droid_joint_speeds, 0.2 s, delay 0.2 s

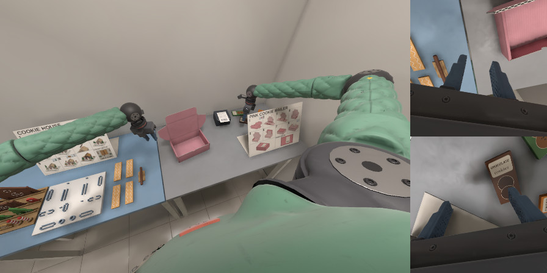R joints 73 76 -102 86 87 -61 -21, 677 -706 111, 0 1 -100, 55 -84 -1, 90. L joints 74 31 -91 105 76 -76 44, 705 -13 216, 0 -14 -99, -52 -85 12, 38. Torso joints 924. Base. Head -29 50. Camera 132 -44 828, 55 -31 -77, -49 -87 0

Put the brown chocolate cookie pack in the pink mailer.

[-0.08, 0.01, 0.07, -0.23, 0.12, 0.04, -0.56, 0.15, 0.00, 0.00, 0.00, 0.00, 0.00, 0.00, 0.00, 0.65, 0.000, 0.000, 0.000, 0.00, 0.00, 0.00]
